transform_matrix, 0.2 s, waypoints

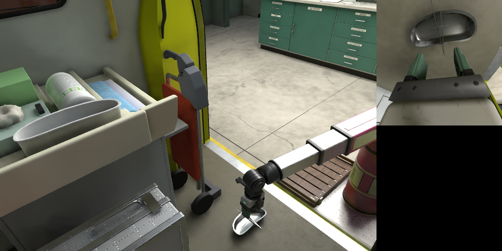R 136 807 128, 0 0 -100, 0 -100 0, 59. Camera -340 1416 1118, 68 -46 -57, -60 -80 -8
matrix: 1.000 0.002 -0.004 0.136 0.002 -1.000 -0.003 0.807 -0.004 0.003 -1.000 0.128; gripper: 0.059

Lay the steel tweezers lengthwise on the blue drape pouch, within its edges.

matrix: 1.000 0.002 -0.003 0.135 0.002 -1.000 -0.003 0.806 -0.003 0.003 -1.000 0.113
